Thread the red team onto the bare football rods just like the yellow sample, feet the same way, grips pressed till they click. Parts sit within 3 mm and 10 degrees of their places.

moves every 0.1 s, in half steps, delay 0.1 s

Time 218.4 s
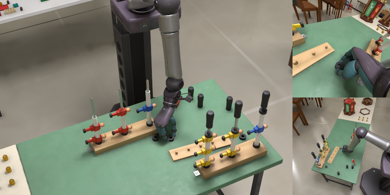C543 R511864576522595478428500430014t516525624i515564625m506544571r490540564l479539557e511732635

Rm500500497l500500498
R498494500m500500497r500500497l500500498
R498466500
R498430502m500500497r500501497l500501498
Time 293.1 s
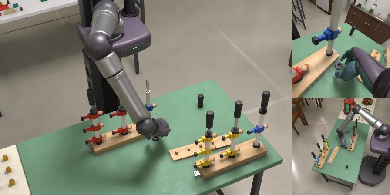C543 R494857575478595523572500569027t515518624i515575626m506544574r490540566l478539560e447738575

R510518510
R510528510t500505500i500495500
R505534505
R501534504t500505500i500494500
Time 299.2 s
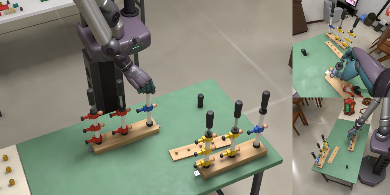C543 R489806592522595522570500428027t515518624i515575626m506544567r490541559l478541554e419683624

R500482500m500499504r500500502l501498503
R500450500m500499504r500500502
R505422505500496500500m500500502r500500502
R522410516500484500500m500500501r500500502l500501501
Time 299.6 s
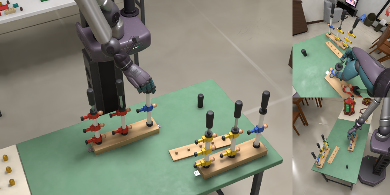C543 R489804591523595521570500428027t515518624i515576626m506544573r490541563l479538558e421681627

R547434531502468500500r500500502
R575496544504448499500l500501501
R598556556504432499500
R613594561505422497500
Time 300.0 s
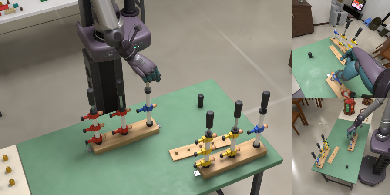C543 R496793595519595524579500439027t515518624i515576626m506544574r490541565l479539559e434674639

R621610564505418497500
R624614567504416499500
R624616571504416499500
R623616573502418500500e669614384
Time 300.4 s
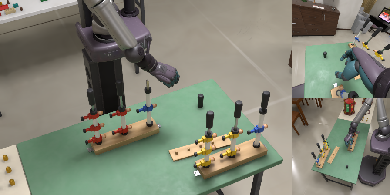C543 R514809605507594534598500479027t515518624i515576626m506544574r490541565l479539559e436689607

R621614572502420500500e685612419
R614608569502422500500e687608452
R603598563502430500500e673604478
R586584554502440500500
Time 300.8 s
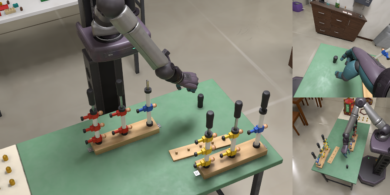C543 R533828616491593535597500524027t515518624i515576626m506544574r490541565l479539559e464707591

R568566542502452500500
R547546531500466500500
R529528519500478500500
R514514511
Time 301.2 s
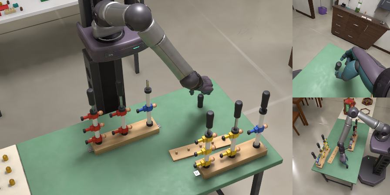C543 R545840623480593532585500552027t515518624i515576626m506544574r490541565l479539559e484720590

hold
hold
hold
hold
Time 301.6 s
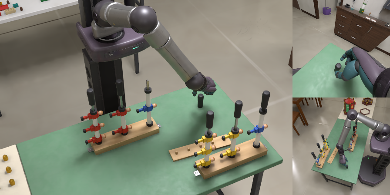C543 R547842624479593531583500556027t515518624i515576626m506544574r490541565l479539559e488722591

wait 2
R503502507
R508508510
R510518512
R508528510
R503542505
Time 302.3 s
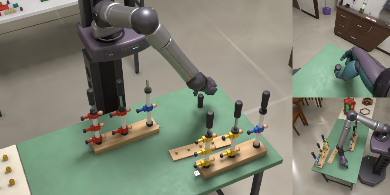C543 R549844626479593531583500556027t515518624i515576626m506544574r490541565l479539559e489723591

R500552502t500505500i500494500
R498546500
R498532502i500494500
Rt500504500i500494500
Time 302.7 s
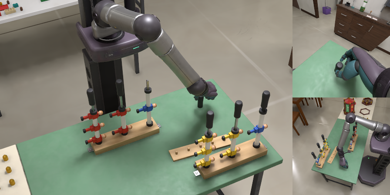C543 R549851626479593531583500556021t515522624i515571626m506544574r490541565l479539559e491730589

Ri500494500
Rt500504500i500494500
Rt500504500i500494500
Rt500501500i500497499
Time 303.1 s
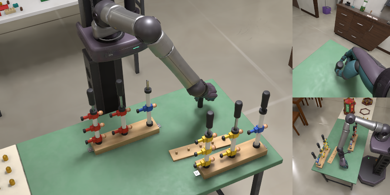C543 R549852626479593531583500556015t515525624i515565626m506544574r490541565l479539559e491732589

Rt500507498i501491497m500500499l500500499
Rt501514496i502486495m500500497r500500497l500500497
Rt502518495i503483494l501500497
Rm500500497
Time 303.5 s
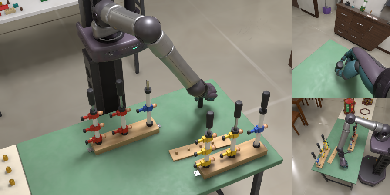C543 R549853626479593531583500556013t515525624i515563625m506544572r490541564l478539558e491732589

Rm500500497r500500497l501501498
R496480499m500500497l500500498
R492448497500498500500m500500497r500500497l500500498
R478408486500496500500m500500497r500500497l500500498
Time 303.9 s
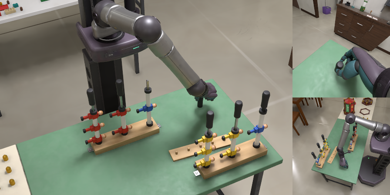C543 R549851626479593531583500556013t515526624i516563625m506544569r490541561l479540555e491731589

R456376472500492500500e451394524
R436358458500488500500m500500497r499501497l500501498e434380531
R426352450500486500500e424380537
R420350447500486500500e421386545
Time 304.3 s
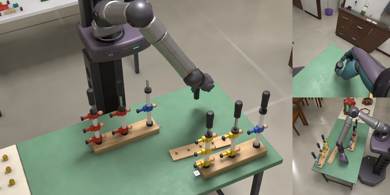C543 R543832621478593530580500560013t515526624i516563625m507544565r490541557l479540553e484717592

R418348447502484500500i502484495m500501498r500501499l500501499e420394551
R418348447502484500500
R418348447502484500500
R416350445500484502500
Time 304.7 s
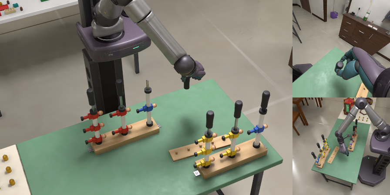C543 R530808612476593528575500566013t515526624i515563625m507545563r490542556l478542551e471699600

R413354442500484502500
R404366436500482502500
R393382428502480502500
R389408425502478502500
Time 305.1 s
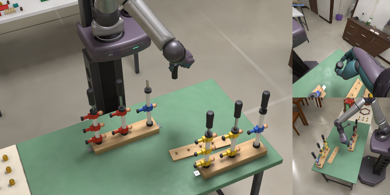C543 R516786603473593525569500572013t515526624i515563625m507545563r490542556l478542551e459687610

R393438428502480500500
R409464439502482500500
R433482456
R456492472500492502500
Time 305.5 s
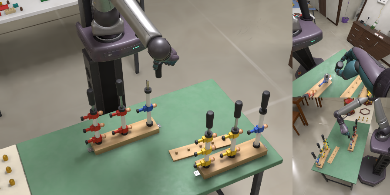C543 R500776591471593523561500579013t515526624i515563625m507545563r490542556l478542551e452684613

R476498486
hold
R496500499500498500500
hold
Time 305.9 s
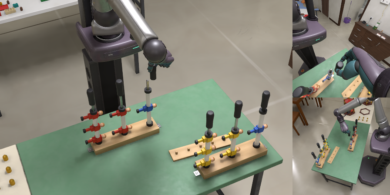C543 R496775589470593522559500581013t515526624i515563625m507545563r490542556l478542551e451684612

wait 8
R495500503
hold
hold
hold
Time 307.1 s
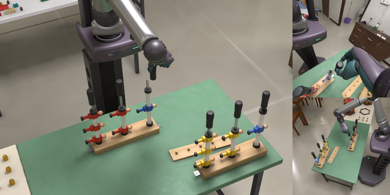C543 R496775589470593522558500581013t515526624i515563625m507545563r490542556l478542551e451684612

hold
R484500511
R470502519
R463504524
R466506522
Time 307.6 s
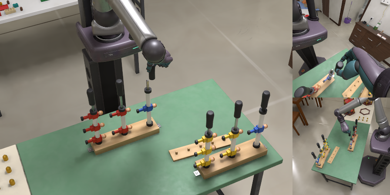C543 R494776590470593522559500581013t515526624i515563625m507545563r490542556l478542551e450684613

R477510514
R488516508
R495518503
R498520502
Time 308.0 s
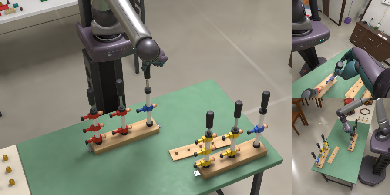C543 R490777592470593522559500581013t515526624i515563625m507545563r490542556l478542551e448682615

R498522502
R498526502
R498534502
R498538502t501513497i502487496r500501499
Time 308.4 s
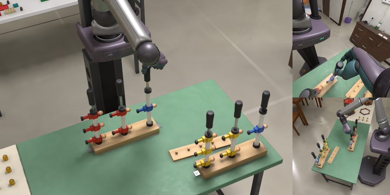C543 R490781592470593522558500581013t515526624i515563625m507545563r490542556l478542551e449683613

R498532502t500504499i501496499r500501500
R500522502t500499500i500501500r500499500
Rt500497500i500503500r500499500
Rt500495500i500505500
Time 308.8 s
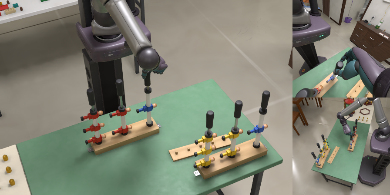C543 R490786592470593522559500581015t515525624i515564625m507545563r490542556l478542551e449685610

Rt500491500i500512500m500498503r500499504l501498502
R498500502t500494500i500509500m500498507l501497503
Rt500498500m500499509r500499507l500498505
hold
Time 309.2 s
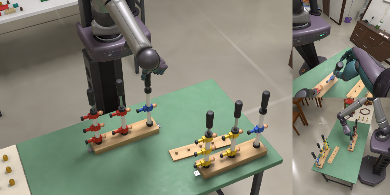C543 R490787592470593522558500581027t515517624i515575626m507543566r490541559l479540553e449686610

R498496502m500501505r500500504l500500503
R498490502
R491488503r500500502l501500502
R481490503
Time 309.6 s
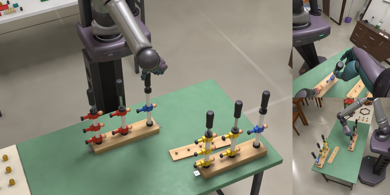C543 R490787592470593522558500581027t515518624i515575625m507544574r490540564l478539557e449685610

R471496505l500500502
R466502506l500500501
R471510505
R479516504
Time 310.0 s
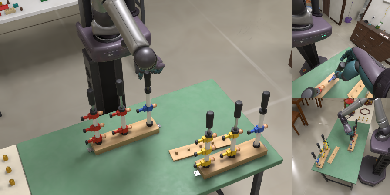C543 R487786593470593522558500581027t515518624i515576625m507544574r490540566l478539559e448684612

R489520502
R496524501e508508489
R498526502
R498534502
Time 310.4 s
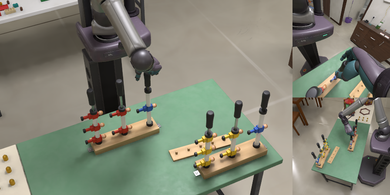C543 R485788593470593522558499581027t515518624i515576625m507544573r490540566l479539559e447685611

R496536499m499500503
R494534499m499499506
R492532497
hold
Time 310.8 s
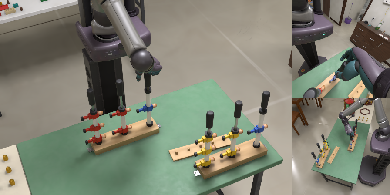C543 R485789594472594522558498581027t515518624i515576625m506544568r490540566l479539559e448685611

Rm500498509
Rm501498510
R489528494
R489516494m501499511
R489502494m500500511
R491490494m500501510
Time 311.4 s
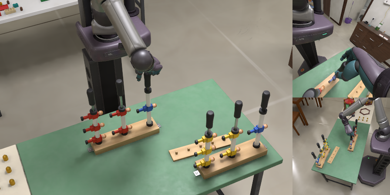C543 R485789594472594521558498582026t515518624i515576625m506542570r490540566l479539559e448685611

R494482497m500502509
R504484499m500502507
R518488499t500503500i500497500m500501500
R527498499t500504500i500496500m500500494r500500499
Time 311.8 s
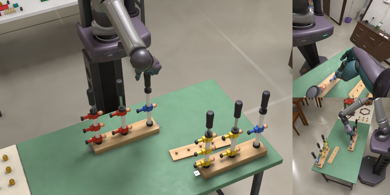C543 R485787593471593522558500581026t515518624i515576625m506543581r490540566l479539559e447684612

R529508497i500495500r500500497l500501498
R521510498t500504500i500495500m500500496r500500501l500500501
R510510500i500495500l500500501
Rt500503500i500495500r500500502
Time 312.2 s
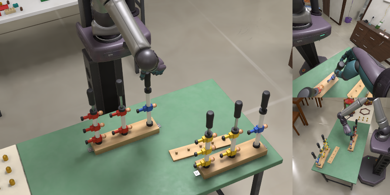C543 R489787592470593522558500581020t515522624i515570625m507544575r490540564l478539558e449686610

Rt500503500i500495500
Rt500503500i500495500
Rt500504500i499500500
R498494500t500501500
R498488500t500503499i501494498m500500499r500500499l501500499
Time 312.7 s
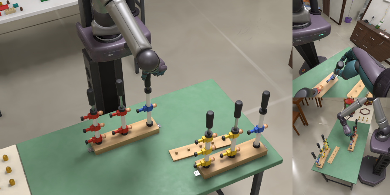C543 R490788592470593522558500581014t515526624i515566626m507544574r490540566l478539560e450686610

R498482502i501492498m500500497r500500497l501500497
R500482502
R498484502m500500497r500500497
Rt501504500i501494499m500500497r500501498l500501498
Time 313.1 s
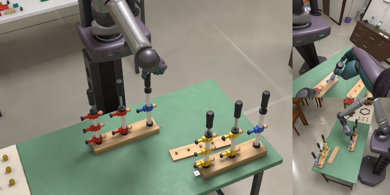C543 R490786592470593522558500581014t515525624i515566625m507544572r490540564l479539557e449685611

Rm500500497r500501498
hold
Rl500500499
hold
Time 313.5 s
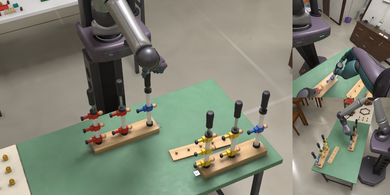C543 R490785592470593522558500581013t515526624i515565626m507544569r490541561l479540555e449685611

hold
R498498502t500501499i500497499
R498496502t500500499i500499500
Rt500498500i500502500
Rt500496500i500504500
Rt500491501i500511500m500500501r500500501l500500502
Rt500494500i500509499m500500502r500500502
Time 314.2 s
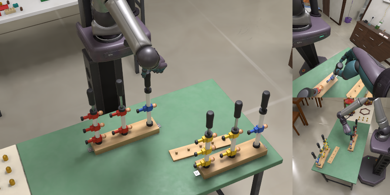C543 R490785592470593522558500581016t515525624i515567626m507544569r490541561l479540555e449685612

Rt500496500r500499503
Ri500501500m499500504r500499503l500500502
R498482502
R498452502m500500503r500500502
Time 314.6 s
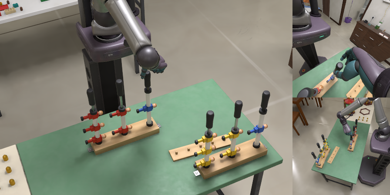C543 R490785592470593522559500581026t515518624i515576625m507544571r491540564l478540557e449685612

R499422508t500491500i500508500l500500501
R500402522m500500501l501499501
R503400551
R507408587
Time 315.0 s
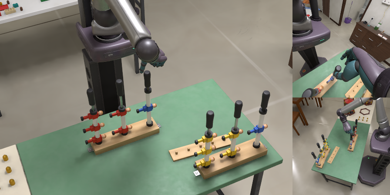C543 R490775593470593522559500581036t515512624i515582626m506544574r491540566l478540559e448681617

R509424609
R509440611
R508454595
R504468570
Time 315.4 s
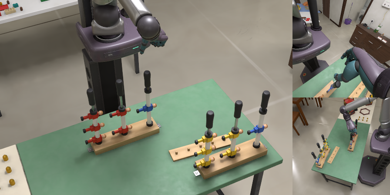C543 R491762608470593521558500581039t515509624i515584625m506544574r491540566l479539559e448674635

R502480545
hold
hold
hold
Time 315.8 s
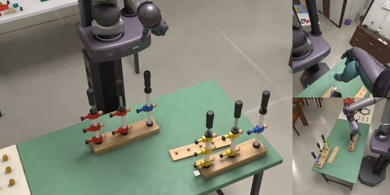C543 R492757617470593522558500581039t515509624i515584625m506544574r491540566l479539559e447672644

hold
hold
hold
hold
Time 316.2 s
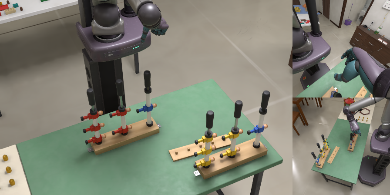C543 R492757617470593522559500581039t515509624i515584625m506544574r491540566l479539559e447672644

hold
hold
hold
hold
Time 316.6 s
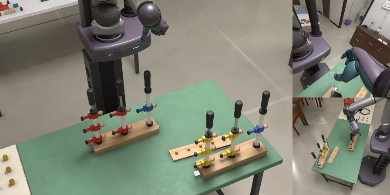C543 R492757617470593522559500581039t515509624i515584625m506544574r491540566l479539559e447672644

done
